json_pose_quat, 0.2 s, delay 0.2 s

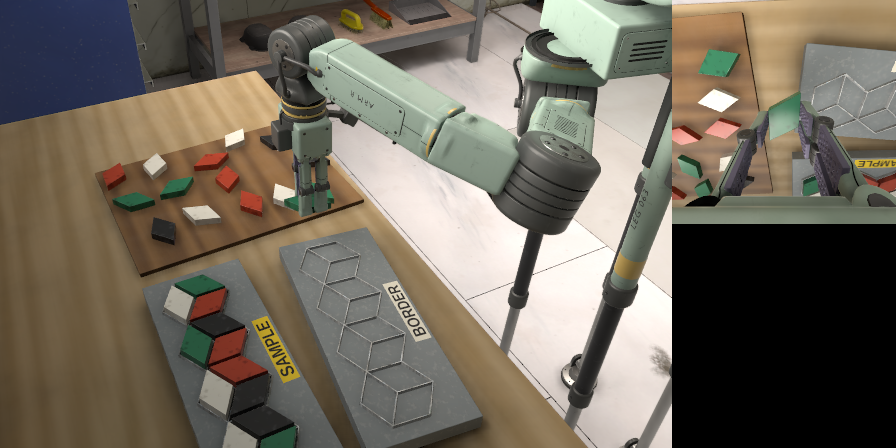R 643 20 100, 0 -1 -100, -19 98 -1, 37. Camera 785 835 712, -17 -76 -63, -97 23 0
{"arm": {"position": [0.643, 0.020, 0.100], "rotation": [0.002, -0.094, 0.996, -0.004], "gripper": 0.037}}

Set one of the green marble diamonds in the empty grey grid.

{"arm": {"position": [0.627, 0.121, 0.100], "rotation": [0.000, -0.216, 0.976, 0.001], "gripper": 0.000}}
